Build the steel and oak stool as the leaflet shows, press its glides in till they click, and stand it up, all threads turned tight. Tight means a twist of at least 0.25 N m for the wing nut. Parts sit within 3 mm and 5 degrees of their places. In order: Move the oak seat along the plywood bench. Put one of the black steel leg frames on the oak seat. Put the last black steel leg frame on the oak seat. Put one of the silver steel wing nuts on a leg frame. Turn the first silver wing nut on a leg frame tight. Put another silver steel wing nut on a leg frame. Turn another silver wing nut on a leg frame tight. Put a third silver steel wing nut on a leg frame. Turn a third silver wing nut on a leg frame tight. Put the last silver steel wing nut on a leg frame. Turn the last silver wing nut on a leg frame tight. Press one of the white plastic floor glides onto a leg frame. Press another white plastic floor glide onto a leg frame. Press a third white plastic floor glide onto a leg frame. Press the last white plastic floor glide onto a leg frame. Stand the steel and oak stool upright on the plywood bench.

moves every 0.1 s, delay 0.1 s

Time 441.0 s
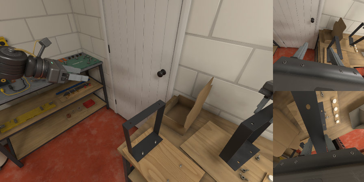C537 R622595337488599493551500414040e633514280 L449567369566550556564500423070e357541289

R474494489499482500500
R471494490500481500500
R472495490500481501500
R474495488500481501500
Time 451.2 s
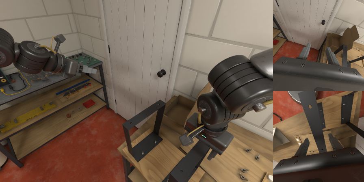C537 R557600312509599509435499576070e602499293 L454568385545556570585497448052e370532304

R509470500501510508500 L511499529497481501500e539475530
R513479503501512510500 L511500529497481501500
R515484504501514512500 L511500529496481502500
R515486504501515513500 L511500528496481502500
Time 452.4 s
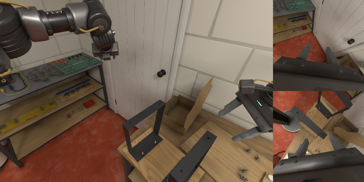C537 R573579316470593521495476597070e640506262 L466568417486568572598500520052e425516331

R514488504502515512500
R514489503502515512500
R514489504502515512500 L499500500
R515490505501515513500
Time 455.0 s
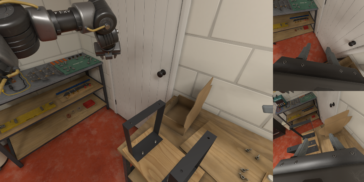C537 R600564324453557567582500558070e663540225 L466568418483568571597500523052e430516332

B499500498
B498500492
R500499499 B495500482
B492500471
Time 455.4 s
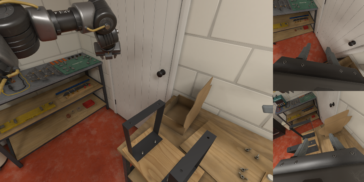C537 R600564324453557567582500558070e663540223 L466569418483568571597500523052e432516332

R502499497 L502499498 B489500461
L503498497 B487501453
B485501445
R501500499 L501499499 B482501438
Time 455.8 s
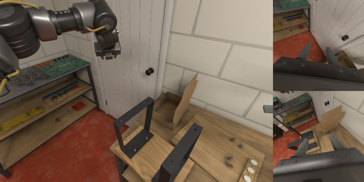C537 R601564324453557567582500558070e663540220 L467568418483568571597500523052e433516333

R500500499 B480501431
L500499499 B479502425
L501499498500501500500 B478502419
R501499498 B477502417
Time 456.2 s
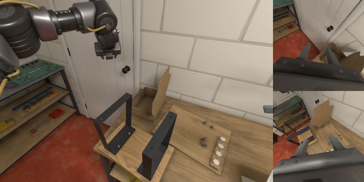C537 R601564324453557567582500558070e663540218 L467569418483568571597500523052e434516333

B476502415
B476503415
B476503415
B476503416
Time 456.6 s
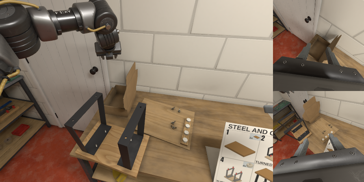C537 R601564324453557567582500558070e663540218 L467568418484568571597500522052e434516333

R499500499 L499499500 B476503420
B478503425
B479502430
B481502436
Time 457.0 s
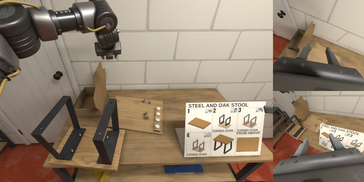C537 R601564324453557567582500558070e663541219 L467568418484568572597500522052e433516333

L497501500 B483502443
B485502450
R498500502 B487502459
L498500501 B489501467
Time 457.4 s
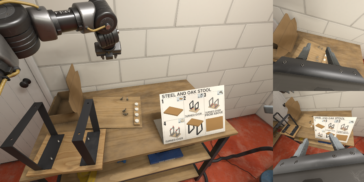C537 R601564324453557567582500558070e663540222 L467568418484568572597500522052e432516333

B492501474
L498501501500499500500 B495501483
R498500502 L497501501 B498501491
hold
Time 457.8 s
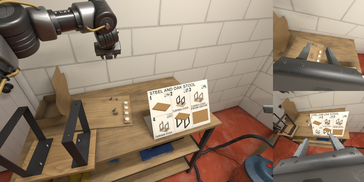C537 R601564324453557567582500558070e663540225 L467568418483568571597500523052e431516333

hold
hold
hold
hold
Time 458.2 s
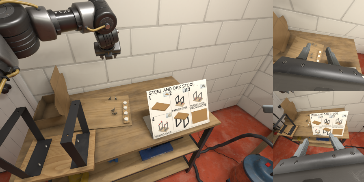C537 R600564324453557567582500558070e663540225 L466568418483568571597500523052e431516332

L499513499e500500500 B500500500
L497529500e498505502
L495543500
L494551500
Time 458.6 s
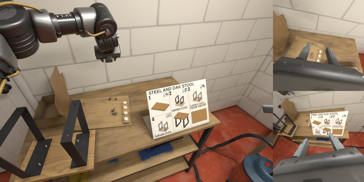C537 R600564324453557567582500558070e663540225 L465576418483568571597500523052e429519334

L495556500500499500500
L496556499
L498555499
L499555499
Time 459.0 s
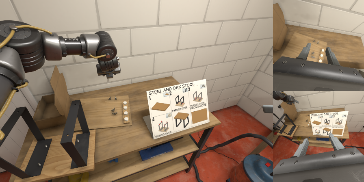C537 R600564324453557567582500558070e663540225 L464600418482568571597500524052e428533337

L500555500
L500555500
L500556500
L500555500
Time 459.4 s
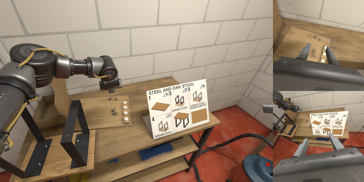C537 R600564324453557567582500558070e663540225 L464623418482568571597500524052e430548340

L500555499
L500555499
L500556500
L500554500
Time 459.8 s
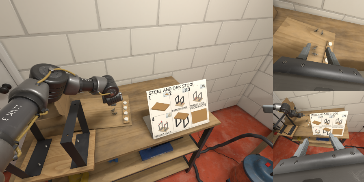C537 R600564324453557567582500558070e663540225 L464647418482568571597500524052e434564340

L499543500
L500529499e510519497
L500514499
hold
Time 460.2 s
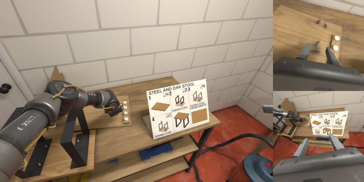C537 R600564324453557567582500558070e663540225 L463664418482568571597500524052e438574339

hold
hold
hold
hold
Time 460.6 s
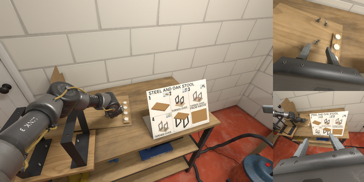C537 R600564324453557567582500558070e663540225 L463664418482568571597500524052e438574339

hold
L501487499
L503473498500499500500
L505461497500498500500
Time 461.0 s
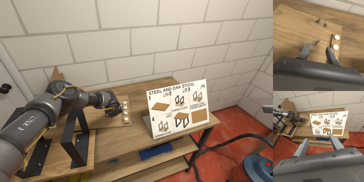C537 R600564324453557567582500558070e663540225 L464658417482568571597500525052e436570339

L507454495500498500500
L507450494500498500500
L508449494499498500500e500466502
L508450494499497500500e504468501
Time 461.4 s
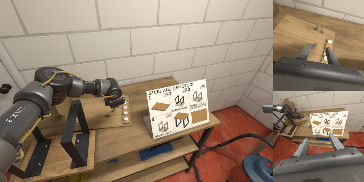C537 R600564324453557567582500558070e663540225 L467638415480568571596500527052e434557341

L508450494500497500500e505468500
L508450494
L508449494500498500500
L507450494499497500500
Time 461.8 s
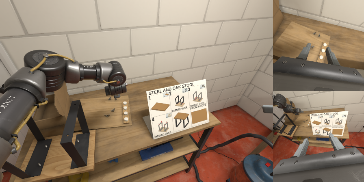C537 R600564324453557567582500558070e663540225 L470617412478568570595500530052e435544340

L508450494500497501500e515459493
L508450494500497501500e519450489
L508451494e518454488
L506461495500498500500e513465489
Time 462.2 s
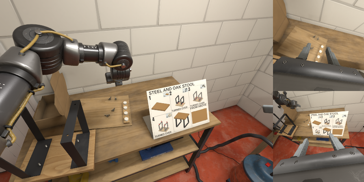C537 R600564324453557567582500558070e663540225 L474596410475568569594500533052e442526336

L503473497e509477492
L501487499
hold
hold
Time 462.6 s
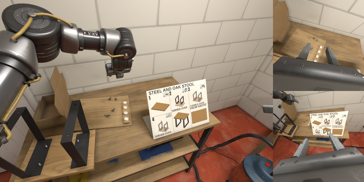C537 R600564324453557567582500558070e663540225 L475588409475568569594500534052e444519334

hold
hold
B500500493
B500500482
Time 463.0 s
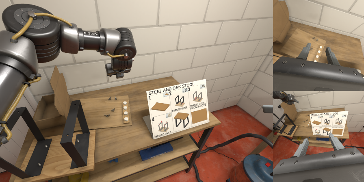C537 R600564324453557567582500558070e663540225 L475589409475568569594500534052e444520334

B500500468
R502500499 L502499499 B500500456
R503500498 L504499499 B500500446
B500500437
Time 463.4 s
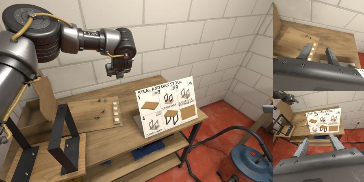C537 R601564324453557567582500557070e663540224 L475589409475568569594500534052e444520334

R501500498 L502499499 B500500431
B500500427
B500500425
B500500427
